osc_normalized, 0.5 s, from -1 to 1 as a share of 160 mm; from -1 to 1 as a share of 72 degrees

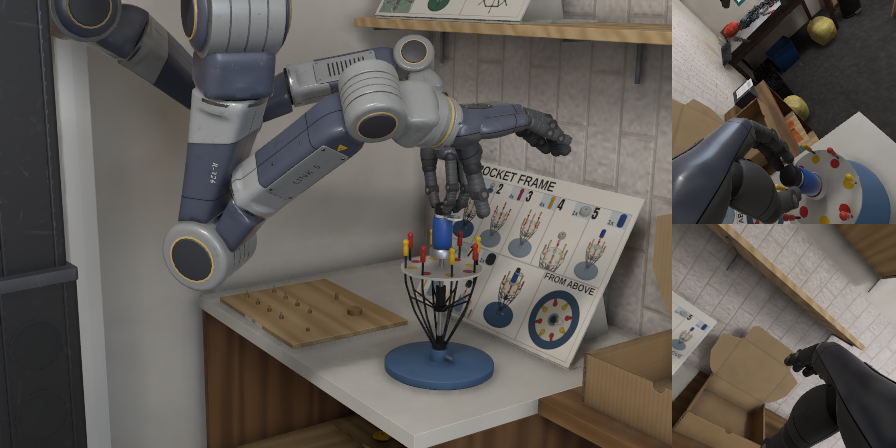R 380 -360 377, 57 -9 -82, 81 -14 58, 96, tips 15 -12 123, 21 106 124, 4 106 125, -13 107 122, -28 104 102. L 533 -85 275, 0 1 -100, 15 99 1, 26, tips 15 -26 124, 24 -68 125, 6 -67 125, -9 -41 57, -22 -42 51. Base. Camera -487 -1109 597, 60 76 -24, 78 -62 0

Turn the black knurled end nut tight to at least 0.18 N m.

[0.000, 0.004, 0.001, 0.000, 0.000, 0.000, -1.00, 0.000, 0.000, 0.000, 0.000, 0.000, 0.000, 0.000, 0.000, 0.000, 0.000, 0.000, 0.000, 0.000, 0.000, 0.000, -0.005, 0.001, 0.004, 0.003, -0.003, 0.817, 0.41, -0.001, 0.007, 0.000, 0.000, 0.000, 0.000, 0.000, -0.007, -0.001, -0.001, 0.017, 0.017, -0.003, 0.003, 0.006, 0.000, 0.000, 0.000]
